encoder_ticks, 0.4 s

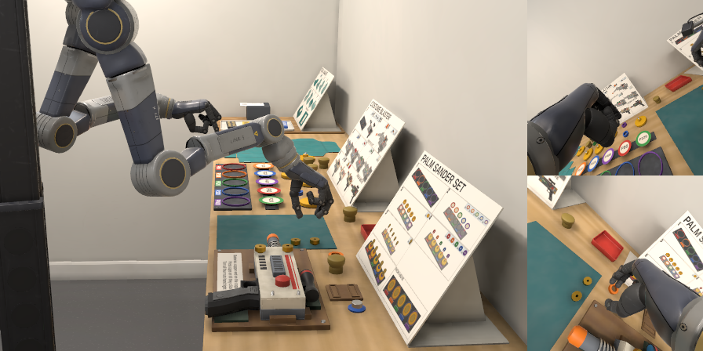R joints 14 20 -42 80 -9 -64 39, 542 -101 94, 0 1 -100, 99 -12 0, 31, tips 15 24 125, 24 70 126, 7 70 125, -10 40 66, -21 39 60. L joints 21 -21 20 113 80 -56 -78, 408 277 220, 62 -16 -76, -74 20 -65, 0, tips 21 -44 80, 17 -48 124, 6 -44 74, -10 -40 66, -22 -39 59. Torso joints 796. Base. Camera -38 -1517 614, 30 91 -27, 95 -31 1
2204,2276,1575,2953,1950,1319,2489,31,15,24,125,24,70,126,7,70,125,-10,40,66,-21,39,60,2284,1810,2280,3328,2955,1408,1160,0,21,-44,80,17,-48,124,6,-44,74,-10,-40,66,-22,-39,59,796,0,0,2048

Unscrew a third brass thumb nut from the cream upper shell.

2095,2279,1636,2950,1773,1050,2925,31,15,24,125,24,70,126,7,70,125,-10,40,66,-21,39,60,2284,1811,2280,3328,2955,1408,1160,0,21,-44,81,17,-48,125,6,-44,75,-10,-40,66,-22,-39,60,796,0,0,2048
